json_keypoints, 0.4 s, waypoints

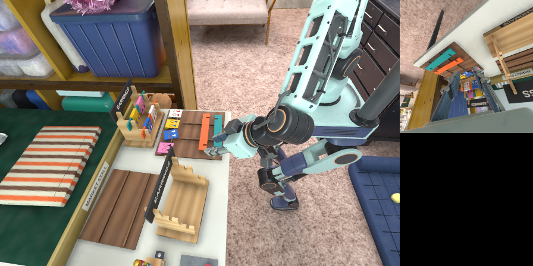R 433 299 134, 54 -35 -76, 43 90 -11, 40. Base. Camera 406 665 642, 12 -62 -77, -99 -10 -7
{"arm": {"points": [368.5, 341.9, 225.4, 420.4, 272.5, 137.2, 446.4, 326.3, 130.6]}, "base": [0.0, 0.0, 0.000]}

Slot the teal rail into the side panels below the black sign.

{"arm": {"points": [386.8, 276.7, 222.3, 409.4, 225.9, 111.8, 451.6, 268.5, 117.3]}, "base": [0.0, 0.1, 0.000]}
